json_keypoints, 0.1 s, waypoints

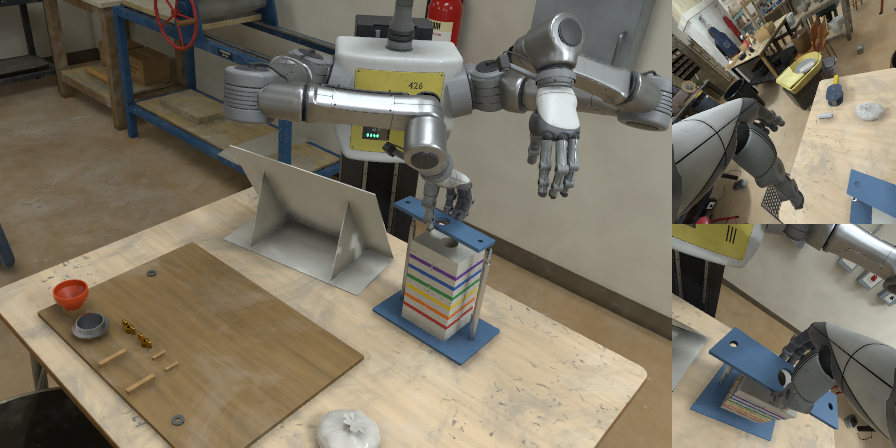R 489 67 282, 0 -1 -100, -67 74 0, 48, tips 13 19 134, 25 83 136, 7 83 135, -11 83 131. L 621 195 463, 0 0 -100, -100 0 0, 104, tips 9 10 133, 25 -112 135, 6 -113 135, -11 -113 131. Base. Camera 1613 -204 953, -85 4 -52, 2 100 6
{"right": {"points": [489.3, 67.6, 402.1, 511.8, 41.6, 282.2, 466.3, 92.3, 282.0], "thumb": [13.4, 18.6, 133.8], "index": [24.7, 82.7, 135.6], "middle": [6.7, 83.3, 135.1], "ring": [-10.9, 83.4, 131.3]}, "left": {"points": [621.5, 195.3, 582.9, 559.4, 195.3, 463.1, 683.1, 195.3, 462.8], "thumb": [8.8, 10.0, 133.1], "index": [24.9, -112.5, 134.8], "middle": [6.5, -112.6, 135.3], "ring": [-11.3, -113.3, 131.3]}, "base": [0.0, 0.0, 0.000]}

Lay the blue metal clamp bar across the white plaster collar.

{"right": {"points": [479.8, 91.4, 396.1, 498.1, 72.0, 276.1, 460.8, 110.1, 276.1], "thumb": [16.1, 49.9, 125.5], "index": [23.8, 64.9, 131.6], "middle": [6.3, 74.1, 132.3], "ring": [-10.9, 78.8, 130.6]}, "left": {"points": [621.5, 195.5, 583.1, 559.5, 195.5, 463.2, 683.2, 195.5, 463.1]}}
